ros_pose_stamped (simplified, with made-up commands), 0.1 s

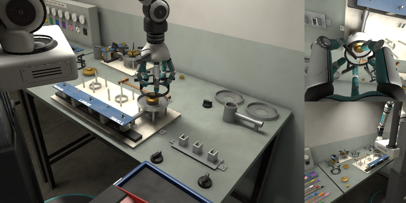R 439 -23 158, 0 0 -100, 34 94 0, 80, tips 0 -52 147, 35 -11 144, 27 37 146, -27 37 146, -34 -11 144. Base. Camera 71 -805 589, 36 78 -51, 91 -41 0
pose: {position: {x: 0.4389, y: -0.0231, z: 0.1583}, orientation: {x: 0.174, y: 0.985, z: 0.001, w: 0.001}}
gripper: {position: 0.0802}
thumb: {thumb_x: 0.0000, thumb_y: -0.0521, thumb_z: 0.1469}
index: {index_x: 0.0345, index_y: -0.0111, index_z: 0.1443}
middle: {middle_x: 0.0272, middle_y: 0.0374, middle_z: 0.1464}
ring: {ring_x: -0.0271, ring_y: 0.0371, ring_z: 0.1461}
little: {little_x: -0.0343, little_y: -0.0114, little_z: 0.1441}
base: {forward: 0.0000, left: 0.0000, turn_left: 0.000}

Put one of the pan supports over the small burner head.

pose: {position: {x: 0.4284, y: -0.0307, z: 0.1376}, orientation: {x: 0.173, y: 0.985, z: -0.001, w: -0.001}}
gripper: {position: 0.0653}
thumb: {thumb_x: 0.0000, thumb_y: -0.0389, thumb_z: 0.1446}
index: {index_x: 0.0342, index_y: -0.0106, index_z: 0.1443}
middle: {middle_x: 0.0262, middle_y: 0.0254, middle_z: 0.1444}
ring: {ring_x: -0.0271, ring_y: 0.0261, ring_z: 0.1441}
little: {little_x: -0.0341, little_y: -0.0114, little_z: 0.1442}
base: {forward: 0.0001, left: 0.0000, turn_left: 0.000}
